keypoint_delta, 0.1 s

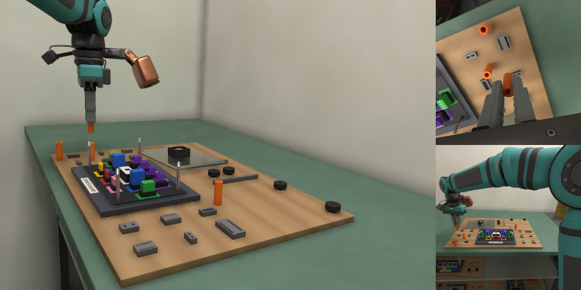R -293 147 840, -1 100 0, -40 0 92, 13. Camera 256, 1 23 97, 100 -5 0

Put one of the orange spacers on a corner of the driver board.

R555481469498501504502501495
